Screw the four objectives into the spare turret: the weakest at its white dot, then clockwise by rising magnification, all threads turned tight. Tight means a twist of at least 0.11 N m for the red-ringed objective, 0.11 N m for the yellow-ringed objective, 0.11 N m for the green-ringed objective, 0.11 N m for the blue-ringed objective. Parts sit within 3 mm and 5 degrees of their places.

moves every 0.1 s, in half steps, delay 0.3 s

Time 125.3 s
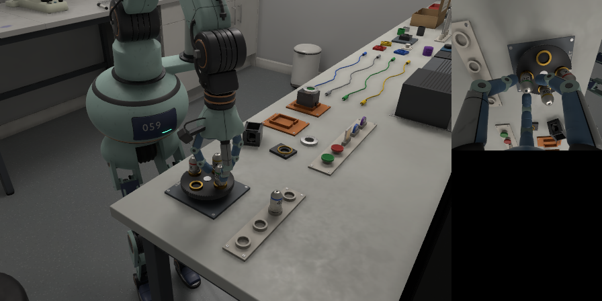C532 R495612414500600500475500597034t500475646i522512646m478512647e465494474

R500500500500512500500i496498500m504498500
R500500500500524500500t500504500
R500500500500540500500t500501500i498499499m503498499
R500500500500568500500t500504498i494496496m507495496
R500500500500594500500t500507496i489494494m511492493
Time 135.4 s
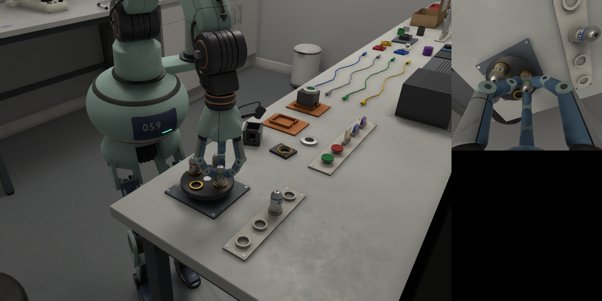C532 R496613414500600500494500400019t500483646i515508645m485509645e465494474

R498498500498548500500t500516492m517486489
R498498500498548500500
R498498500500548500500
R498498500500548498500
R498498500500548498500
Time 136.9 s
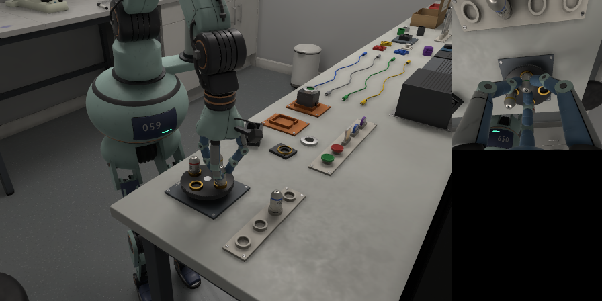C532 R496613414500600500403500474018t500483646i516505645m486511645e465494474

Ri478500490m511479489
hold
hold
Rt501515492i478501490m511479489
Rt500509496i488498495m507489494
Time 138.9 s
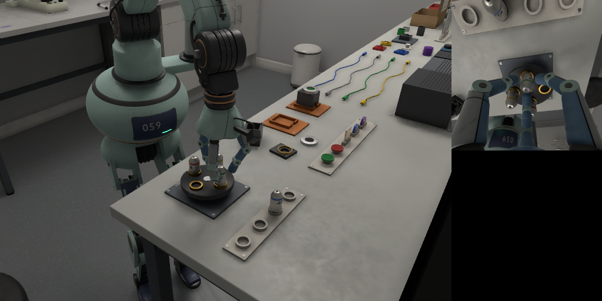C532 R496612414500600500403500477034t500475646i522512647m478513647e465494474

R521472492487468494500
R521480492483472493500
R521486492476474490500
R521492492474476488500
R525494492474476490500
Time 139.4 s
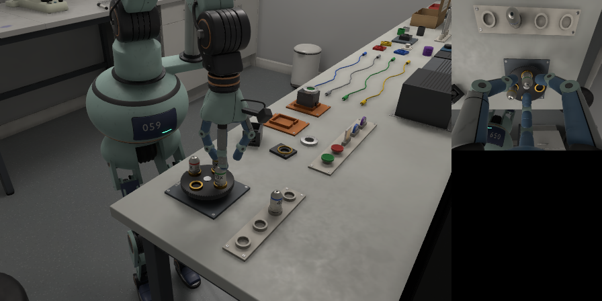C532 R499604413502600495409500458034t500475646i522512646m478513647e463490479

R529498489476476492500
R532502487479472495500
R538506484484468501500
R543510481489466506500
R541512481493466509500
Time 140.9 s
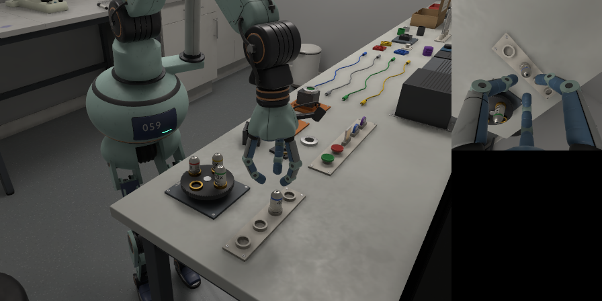C532 R523608402506599491468493405034t500475646i522512646m478513647e475504471

R500502500
hold
hold
R502520500
R502538500
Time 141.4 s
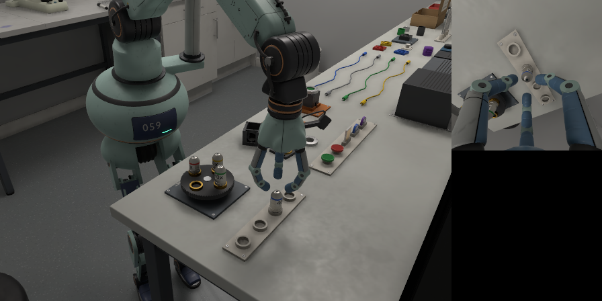C532 R524611401500600500485500401034t500475646i522512646m478513647e479512466

R500542500
R500534500
R500520500
hold
hold
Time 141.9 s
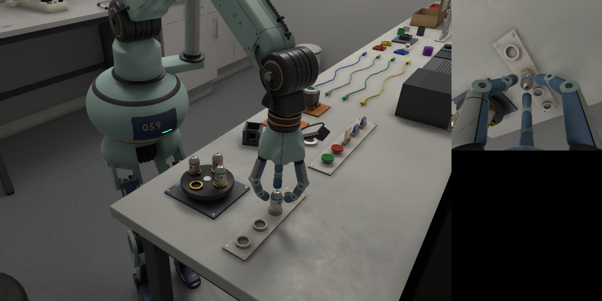C532 R524618401500600500485500401034t500475646i522512646m478513647e480514465

hold
Rt500504500i496498500m505497500
hold
Rt500504500
Rt500504500i496498500m504497499
Rt500504500i496498500
Rt500499500i499500500m502499499
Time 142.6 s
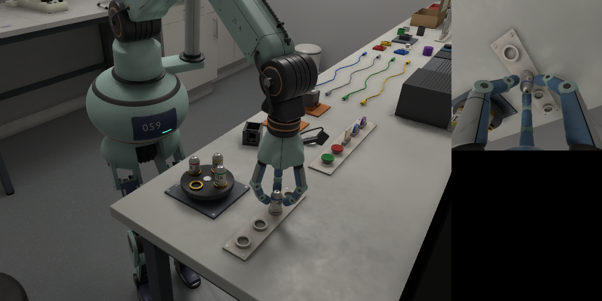C532 R524619401500600500485500401027t500478646i519511646m482511647e480516464

Rt500503498i494497497m507496497
Rt500508496i489494494m513493494
Rt500510495i487492492m515492492
R500500500t500511495i486492492m515492491
R500496500
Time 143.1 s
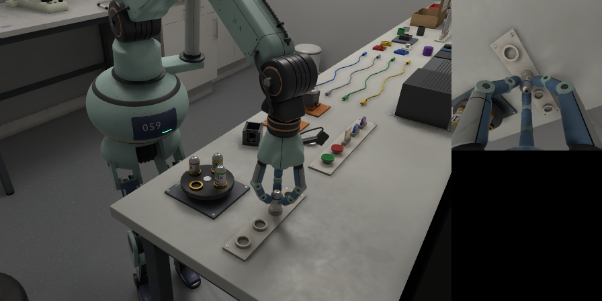C532 R524619401500600500485500401021t500480646i516509646m484509646e480515464

R500488500t500511495i485492492m515491491
R498480500500492500500t500512495
R494474501500476500500i484492491m516490491
R490470504500466500500t500512494m516490490
R483468505500462500500t500514493i481490489m518489488
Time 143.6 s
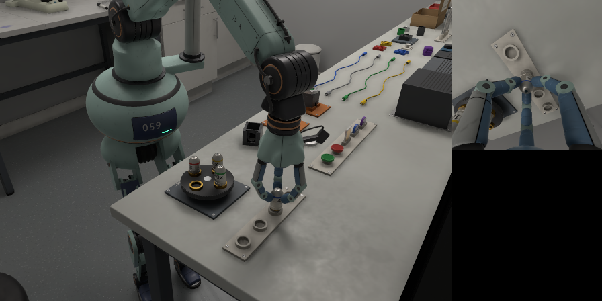C532 R524618401500600500486500401019t500481645i516508645m486508645e480515465

R477468506500462500500t500516492i480489488m520488487
R471470507500462500500
R465470510500464502500
R461470511500464502500
R459470511500462500500
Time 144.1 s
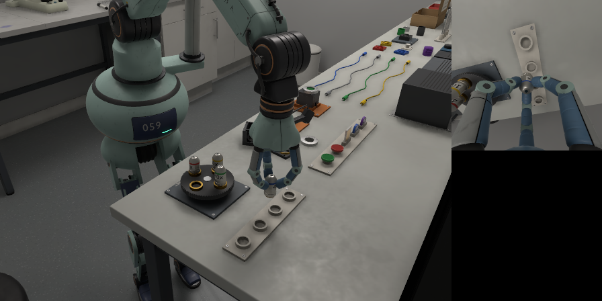C532 R520610402500600500518500402018t500482645i515509645m486508645e477509467

R455472512500462500500
R454476514500464502500
R452478514500462502500
R451480512500462500500
R451484512500462500500
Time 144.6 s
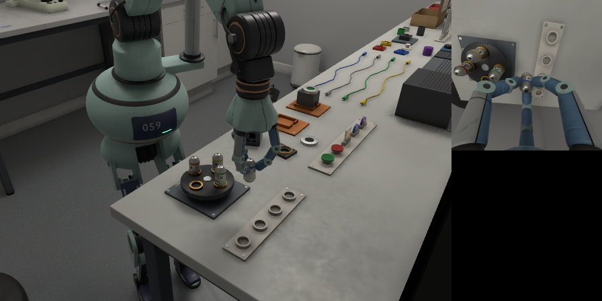C532 R509602405500600499551499414018t500482645i515509645m486508645e470499472

R454488514502464502500
R454492514502464502500
R457498511500462500500
R457504511500462500500
R461510511500462502500
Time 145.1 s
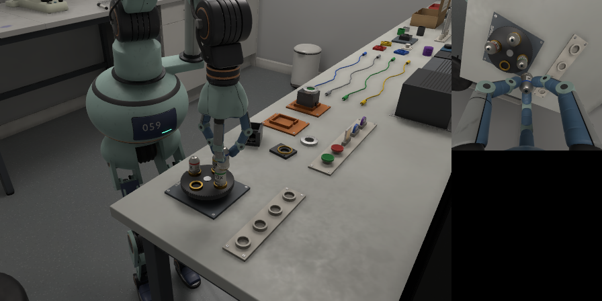C532 R496598409500600500577500437018t500482645i515509645m486508645e463492476

R467516508500462502500
R473524507500462502500
R477530506500464500500
R483536505500466500500
R490538504500468500500
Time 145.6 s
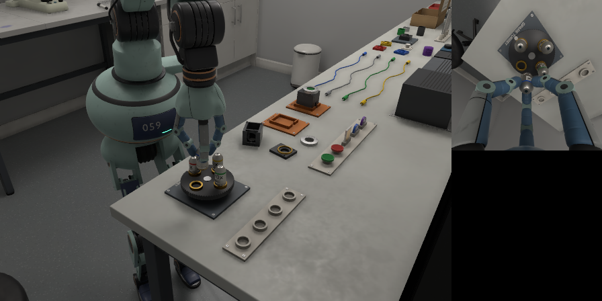C532 R486601412500600500595500468018t500482645i515509645m486508645e459488478

R496530503500476500500
hold
hold
hold
R502502500
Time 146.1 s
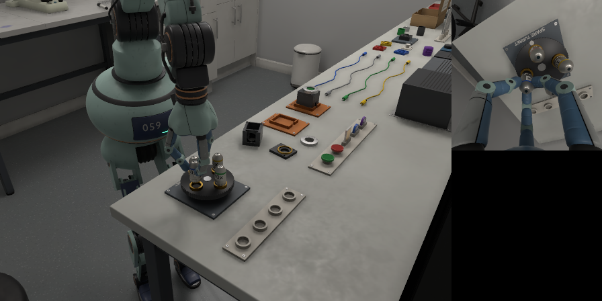C532 R483610413500600500600500495018t500482645i515509645m486508645e458491476

R504506497
R504508497
R500510500
R500510500
R500510500
hold
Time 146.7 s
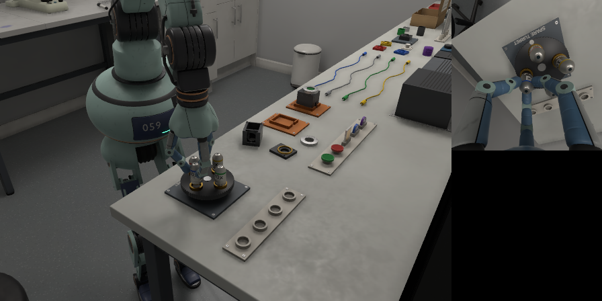C532 R483611413500600500600500494018t500482645i515509645m486508645e459491475

R500500500
hold
hold
hold
hold
hold
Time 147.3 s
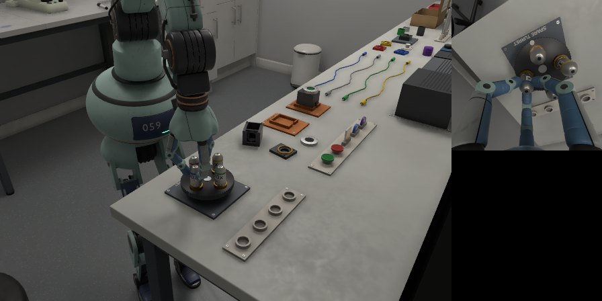C532 R483612413500600500600500494018t500482645i515509645m486508645e459492474

R502500500500516500500
R500500500500536500500
R500500500500556500500
R500500500500572500500
R500500498500590500500
R500500498500600498500
R500500498498608498500
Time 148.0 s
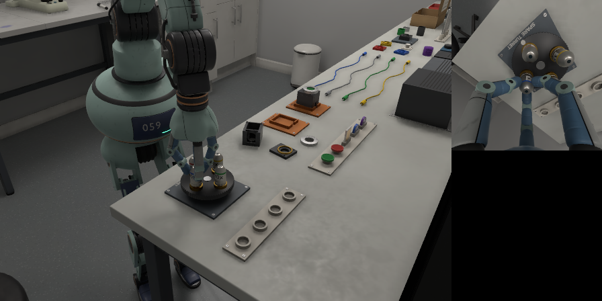C532 R483612413500600500593500463018t500482645i515508645m486508645e459492474

R500500498500610500500
R500500500500608500500i480491488m519487487
R500500500500608500500
R500500500500608500500
R500500498500608500500
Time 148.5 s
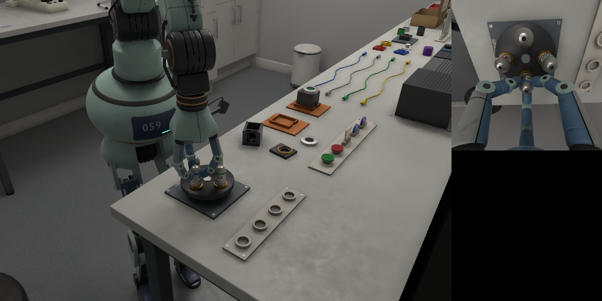C532 R483612413500600500524500403018t500482645i515508645m486508645e459492474

R500500498498608500500
R498500500498606500500
R498500500500606498500m521487487
R500500500500610498500
R500500500500608500500
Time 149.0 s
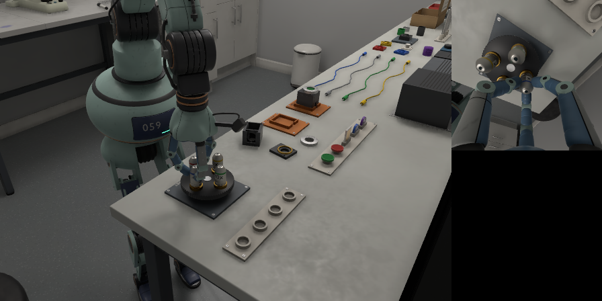C532 R482612413499600500431500427018t500482645i515509645m485508645e459492474

R500498500500608500500
R500498500500608500500
R500498500500608500500
R500496500500606500500
R500496500500600500500
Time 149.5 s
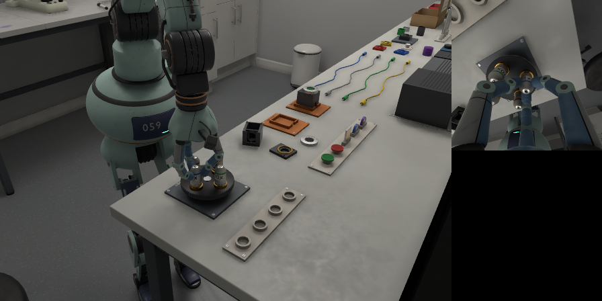C532 R482612413500600501402500520018t500482645i515509645m485508646e459492474

R500496500500562500500i481490489
R500496500500524500500
hold
hold
R500500500
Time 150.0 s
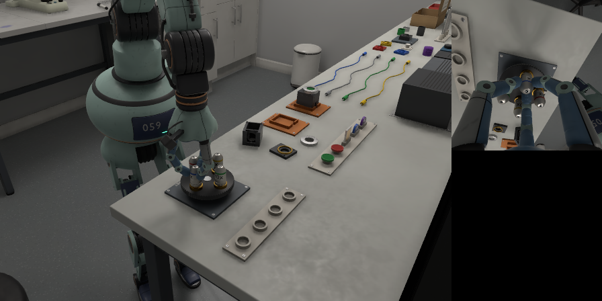C532 R483612413501600501444500583018t500482645i515509645m485508646e459492474

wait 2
Ri482490489m520487486
Rt500513494i484491492m517489489
R500498500500498500500t500505498i493496497m508495496
R498496500500494500500t500499500i501500500m499500500
R498496500500478502500t500497500i502501500m498501500
R500498500500458502500t500496500i504502500m497502500
R500500500500430500500
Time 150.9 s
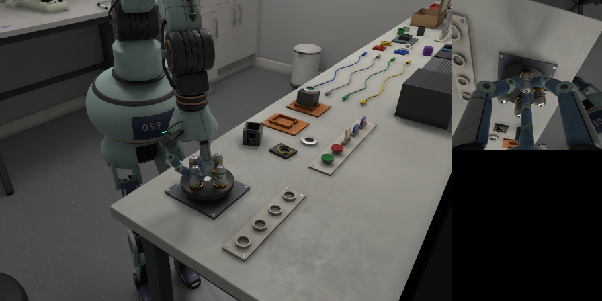C532 R483612413501600500443500582019t500481646i515509646m485508646e459492474

R500502500500408500500t500499500
R500502498500398500500t500499500i502501500m497502500
R502500498500394500500t500499500i502501500m497502500
R502500500500390500500t500498501i502501501
R500500500500392500500
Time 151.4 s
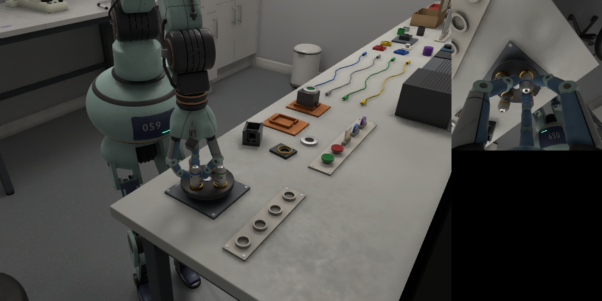C532 R482612413500600500407500537028t500477646i519511646m482510646e459492474

R500500500500394500500m499501501
R500500500500392500500t500499500i501500500
R500500500500392500500m499501500
R500500500500394500500
R500500500500392500500
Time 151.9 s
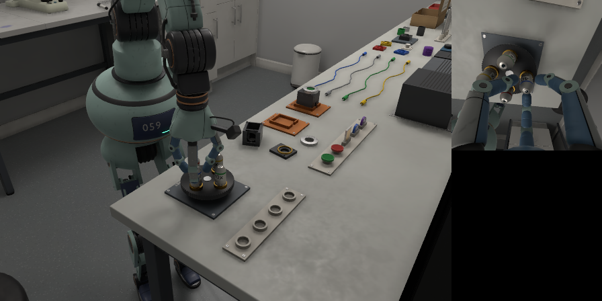C532 R483612413500600500419500442033t500475647i521512647m479512647e459492474

R500500500500392500500
R500500500500392502500
R500500500500394502500
R500500500500394500500
R500500500500394500500
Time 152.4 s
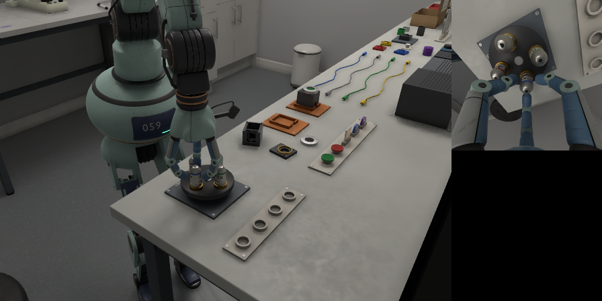C532 R483612413500600500506500400034t500475646i522512647m478513646e459492474

R500500500500392500500i501500500
R500502500500392500500
R500500500500394500500
R500500500500392502500
R500500500500394502500
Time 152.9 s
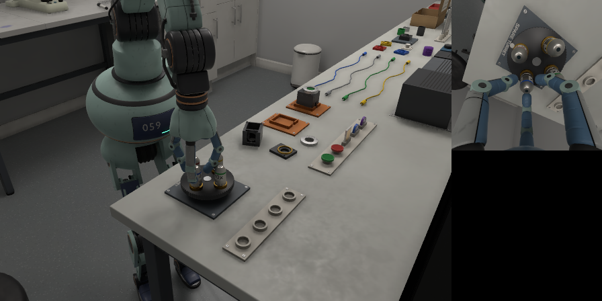C532 R483612413500600500587500450034t500475646i522512646m478513646e459492474

R500500500500392500500
R500500500500394500500
R500500500500394500500
R500500500500394500500
R500500500500394500500
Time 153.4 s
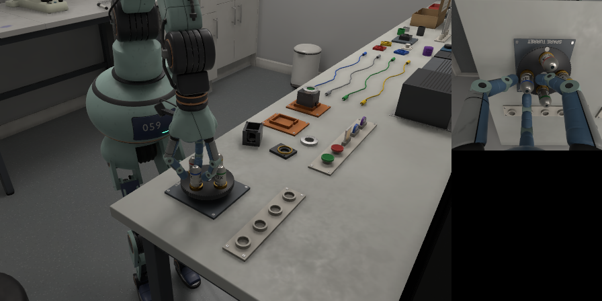C532 R483612413500600500588500547035t500475646i522513646m478513646e459492474

R500500500500392500500
R500500502500396500500
R500500502498428500500
R500500500498470500500
R500500500500494500500
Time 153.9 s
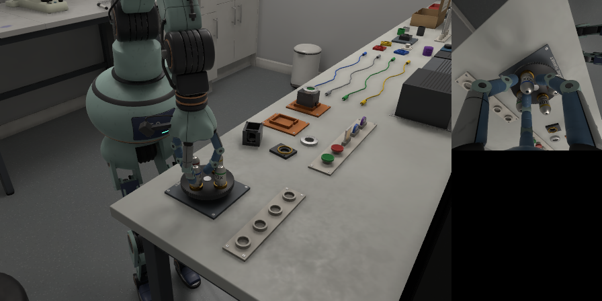C532 R483612413500600501509499600034t500475646i522513646m478512646e459492474

hold
Rt500503500i497498500m502499500
R500500500500502500500t500504500i496498500m503498500
R500500500500504500500t500504500i496498500
R500500500500508500500t500504500i496498500m503498500
R500500500500510500500t500504500i496498500m503498500
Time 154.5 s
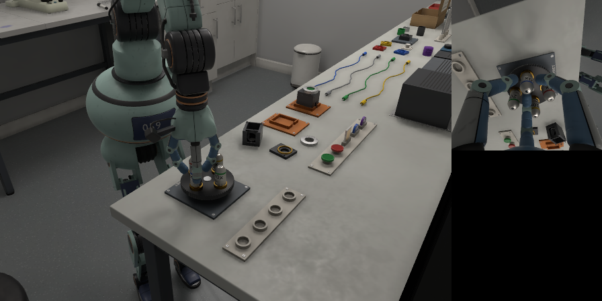C532 R483612413500600500486500599034t500475646i522513646m478513646e459492474

R500500500500520500500t500504500m503498500
R500500500500536500500t500501500i499499500m501500500
R500500500500564500500t500503498i495497497m504498498
R500500500500590500500t500506497i490495495m508495496
R500500500500604500500t500508496i488494494m510493495
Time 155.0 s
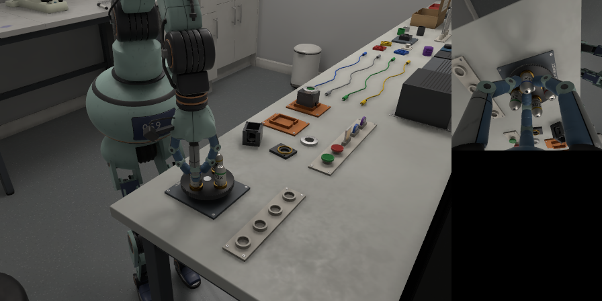C532 R483612413500600500496500600023t500481647i517510647m483510646e459492474

R500500500500606500500t500509496i486494493m511492494
R500500500500608500500t500510495i485494492m512491493
R502498500500608500500t500511495i484494492m513491492
R502498500500608498500
R500498498500606498500m513491493
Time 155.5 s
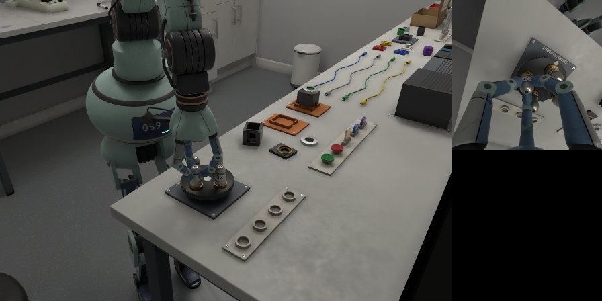C532 R482612413500600500569500573020t500482646i516508646m484510646e459492474

R500498498500608500500
R502498498500608500500
R502498498500608500500
R500498498500608500500
R500498498500606500500
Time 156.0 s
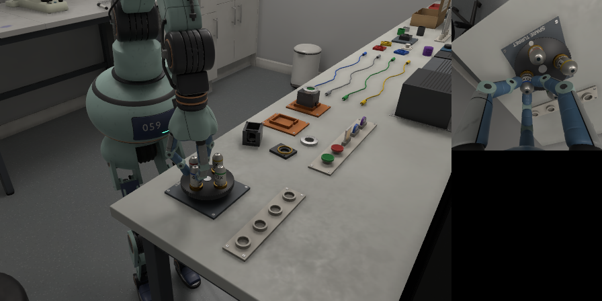C532 R483612413500600500598500481019t500483645i516508646m485510645e459492474

R500498498500606498500
R500498498498608498500
R500498498500606500500
R500498498500610500500
R500498498500608500500
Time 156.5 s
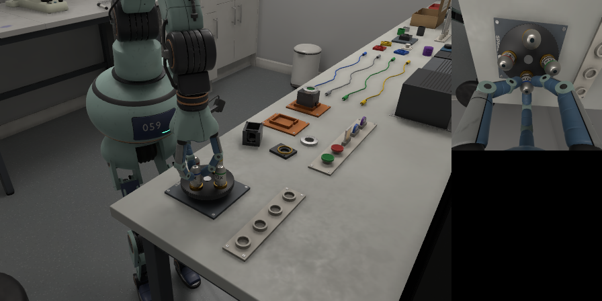C532 R483612413500600500536500407019t500483646i515508646m484509645e459492474

R498498500500608500500i484496492
R498498500500608500500
R498498500500608500500
R498498500498608500500
R498498500498608500500
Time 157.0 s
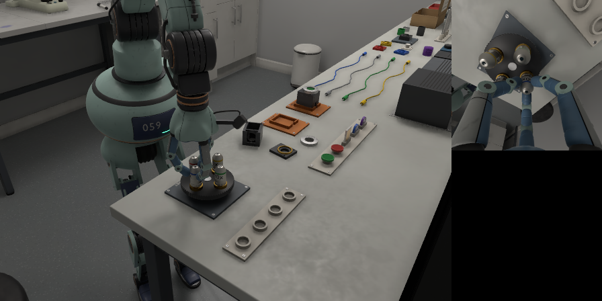C532 R483612413500600500441500419019t500483646i515508646m484509646e459492474

R498498500500610500500
R498498500500608498500
R500498500500606500500
R500498500500606500500
R500498500500606500500
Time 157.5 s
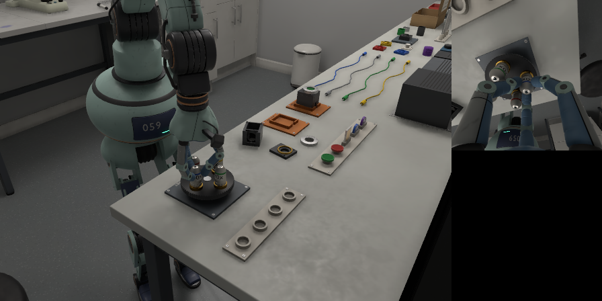C532 R483612413500600500400500507019t500483646i515508646m484509646e459492474

R500498502500572500500
R500498502500528500500
Rt500507497i489497495m509493495
Rt500506497
Rt500505498i491498496m507494496
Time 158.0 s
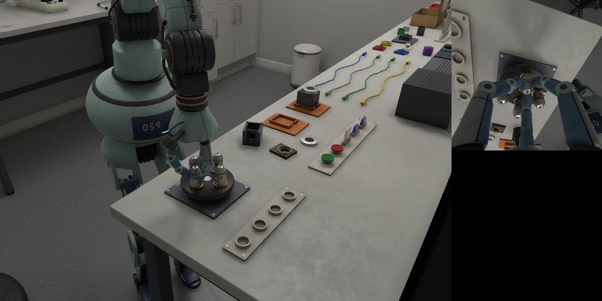C532 R483612413500600500443500582019t500483645i515509646m484509646e459492474

R500498500500498500500t500502499i496499498m503497498
R500498500500494500500t500499500i501500500m500501500
R500498500500480500500t500498500i502501500m498502500
R500498500500458500500t500496500i504502500m496502500
R500500500500430500500m497502500
R500500500500408500500t500497500i503502500
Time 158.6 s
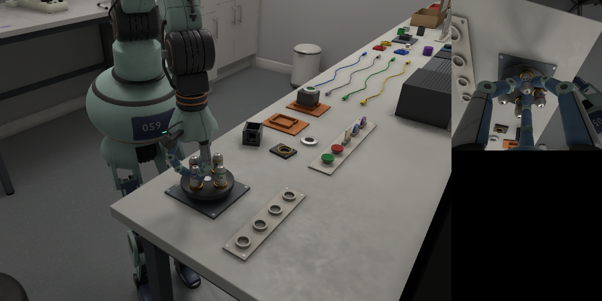C532 R483612413500600500443500582021t500482646i516509646m483509646e459492474

R500500500500396500500t500497500i503502500
R500500500500394500500m499501500
R500500500500394500500
R500500500500392500500t500499501
R500500500500394500500i501500501
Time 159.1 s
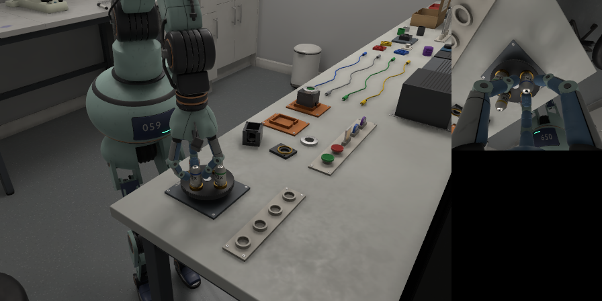C532 R483612413500600500404500528030t500477646i520512646m479512646e459492474

R500500500500394500500
R500500500500392500500
R500500500500390500500
R500500500500392500500
R500500500500392500500
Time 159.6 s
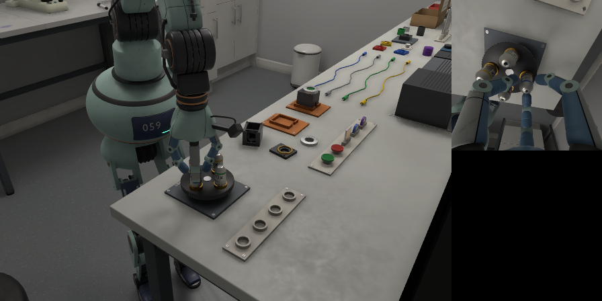C532 R483612413500600500424500435034t500475647i522513647m479512646e459492474

R500500500500392500500
R500500500500392500500
R500500500500392500500
R500500500498392500500
R500500502498394500500
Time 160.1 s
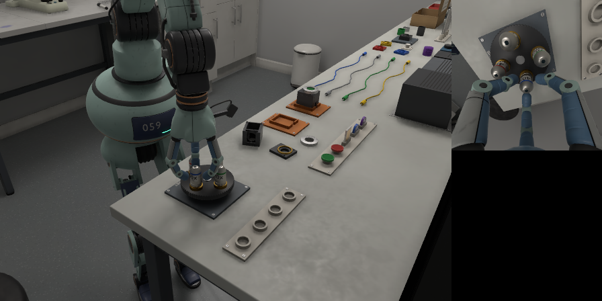C532 R483612413500600500515500401034t500475647i522512647m479512646e459492474

R500502502500394502500i501500500
R500500500500394502500
R500500498500394500500
R500500500500392500500
R500500500500390500500
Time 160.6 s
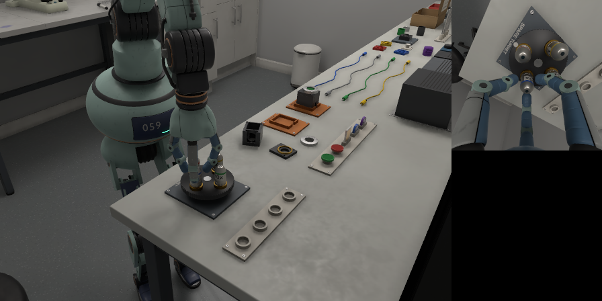C532 R483612413500600500592500460033t500475647i522512647m479512646e459492474

R500500500500392500500
R500500500500392502500
R500500500498392502500
R500500500500394500500
R500500500500394500500
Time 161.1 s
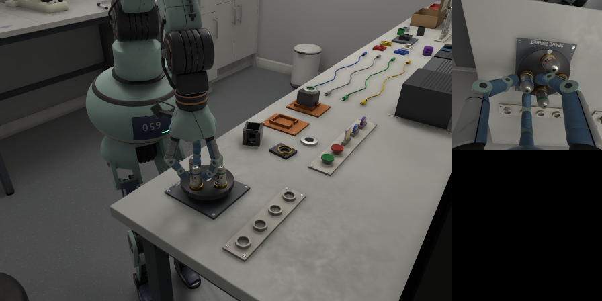C532 R483612413501600500583499556034t500475647i522512647m479512646e459492474

R500500500500396500500m499502501
R500500500500428500500
R500500500500470500500
hold
hold
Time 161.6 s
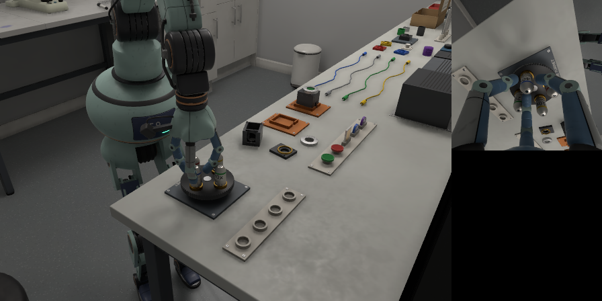C532 R483612413500600500499500600034t500475647i522512647m479512646e459492474

R500500500500502500500t500506500i495497500m504497500
R500500500500504500500
R500500500500508500500t500506500m505497500
R500500500500512500500t500504500i495498500m505497500
R500500500500524500500t500504498i495497498m505497498
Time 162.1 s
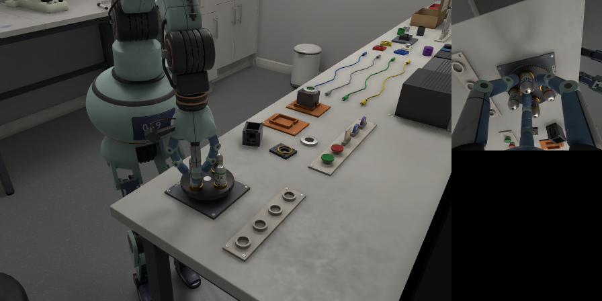C532 R483612413500600500487500599030t500478647i520511647m479512647e459492474

R500500500500542500500t500508496i490495495m509495495
R500500500500568500500t500509496i489494494m511493494
R500500500500592500500t500508497i490495495m509494495
R500498500500606500500t500508497i490495495
R500498500500608500500t500509496i488494494m510493494
